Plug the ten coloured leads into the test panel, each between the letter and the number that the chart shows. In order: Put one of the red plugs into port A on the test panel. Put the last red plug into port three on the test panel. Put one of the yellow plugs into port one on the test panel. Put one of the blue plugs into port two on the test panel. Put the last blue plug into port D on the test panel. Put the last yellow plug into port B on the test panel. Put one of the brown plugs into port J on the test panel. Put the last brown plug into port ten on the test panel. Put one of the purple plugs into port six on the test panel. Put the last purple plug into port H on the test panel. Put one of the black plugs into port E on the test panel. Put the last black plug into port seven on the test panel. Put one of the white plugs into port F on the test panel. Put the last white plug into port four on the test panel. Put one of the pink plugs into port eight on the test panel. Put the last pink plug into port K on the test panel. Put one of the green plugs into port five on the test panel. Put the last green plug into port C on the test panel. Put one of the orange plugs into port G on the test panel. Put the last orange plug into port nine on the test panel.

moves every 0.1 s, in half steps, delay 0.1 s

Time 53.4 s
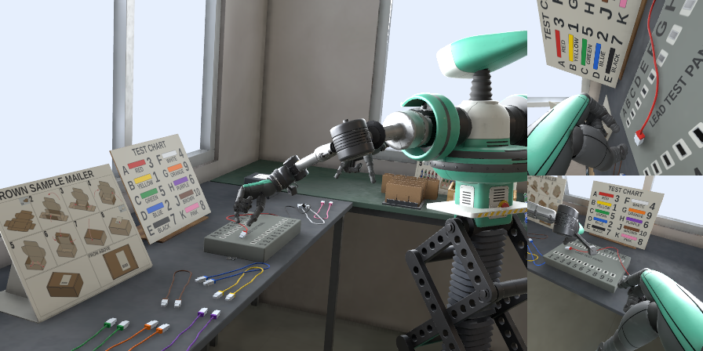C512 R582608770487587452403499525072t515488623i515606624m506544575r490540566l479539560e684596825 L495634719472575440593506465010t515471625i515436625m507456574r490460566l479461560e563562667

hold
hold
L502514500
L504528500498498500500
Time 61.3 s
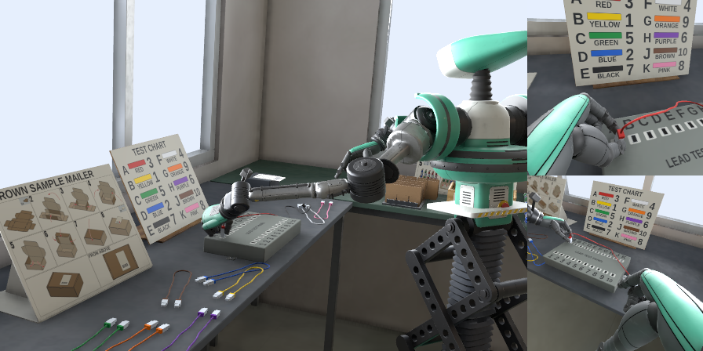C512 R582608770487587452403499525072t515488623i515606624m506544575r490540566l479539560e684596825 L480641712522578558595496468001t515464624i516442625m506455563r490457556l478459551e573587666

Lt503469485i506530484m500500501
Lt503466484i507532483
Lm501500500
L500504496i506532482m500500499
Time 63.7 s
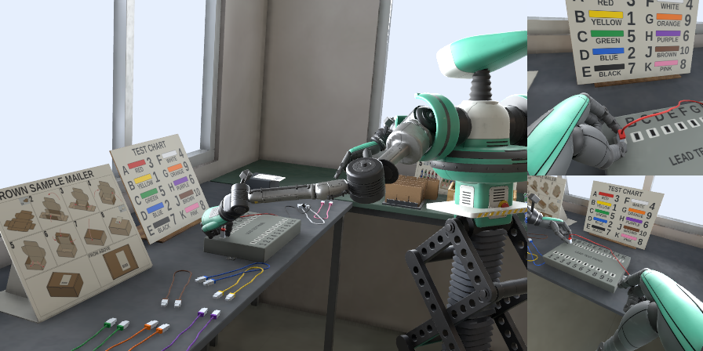C512 R582608770487587452403499525072t515488623i515606624m506544575r490540566l479539560e684596825 L479641711522578558595496469008t515469625i517438625m506455563r489457556l478459551e573587666

L493422477i499500500m500501506l501502503
L494414481m500502507r500502506l501502505
L495418489i499500500m500502505r500501504l501501503
L499434496i499500500m500501504l500500502
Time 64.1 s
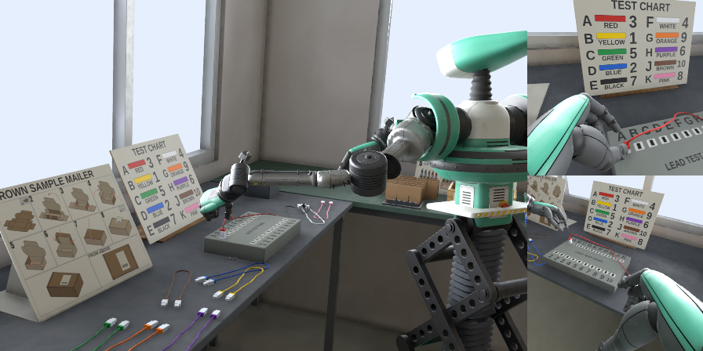C512 R582608770487587452403499525072t515488623i515606624m506544575r490540566l479539560e684596825 L478626707522578558595496469009t515471625i516437625m506457569r490459560l478461555e573582663

L500454498m500501503r500500502l500500502
L500476500m500500502
Lm500500502r500500502
Lm500499502r500500502l501500502
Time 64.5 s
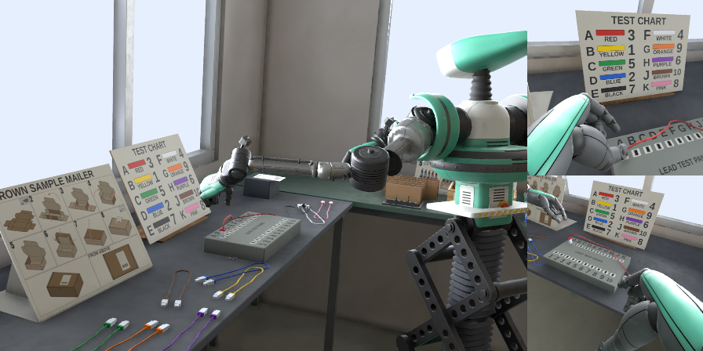C512 R582608770487587452403499525072t515488623i515606624m506544575r490540566l479539560e684596825 L478618707522578558595496469009t515471625i515436625m506458572r490459563l478461557e573578661

hold
Lr500500502
Lm500499501l500500501 B499503503
B498509509
B497515516
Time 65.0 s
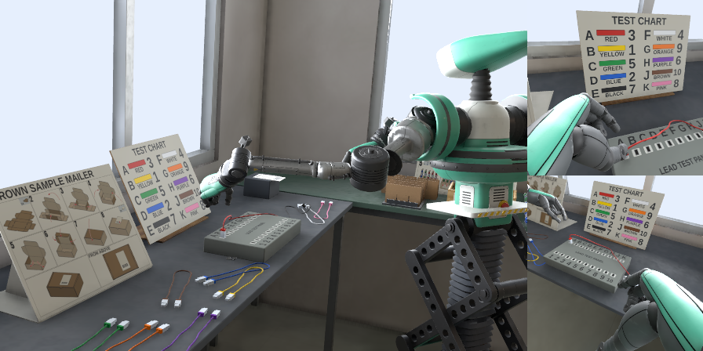C512 R581608769487586452403499524072t515488623i515606624m506544575r490540566l479539560e684596825 L478617706522578558595496469009t515471625i515436625m506457574r490459566l478461559e573578661

B496521523
L497504496 B494527529
B492533535
B491538539
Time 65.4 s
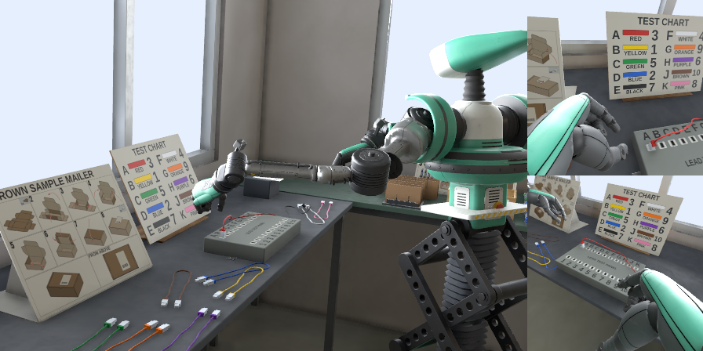C512 R572608757490587451402499517072t515488623i515606624m506544575r490540566l479539560e672596820 L473618686518578559597496476010t515471625i515436625m506456574r490459566l478461559e572578650

B490541544
B490544547
B489546550
B488548551
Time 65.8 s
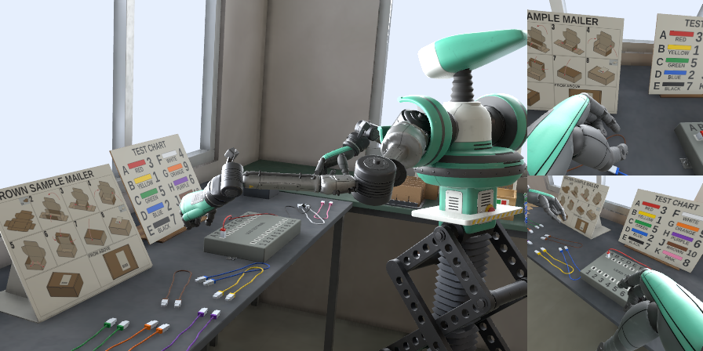C512 R557608732497587450400499505072t515488623i515606624m506544575r490540566l479539560e650596808 L468618649510578561599496488010t515471625i515436625m506456574r490459566l478461559e571579627

B488549552
B488548551
B489547549
B489544547
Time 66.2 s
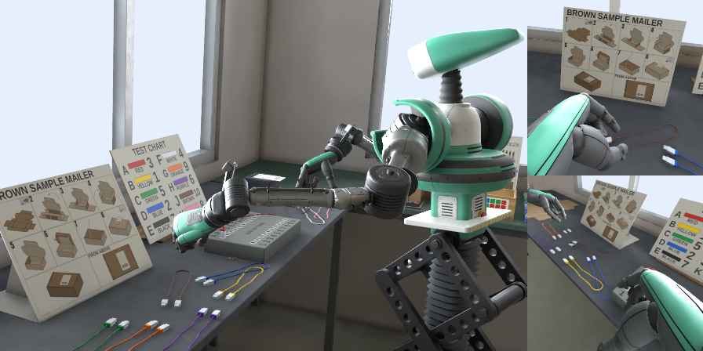C512 R544608701504587450401499490072t515488623i515606624m506544575r490540566l479539560e625596790 L468618606502578562600496503010t515471625i515436625m506456574r490459566l478461559e573578599

B490541544
B491537539
B493532534
B494527529
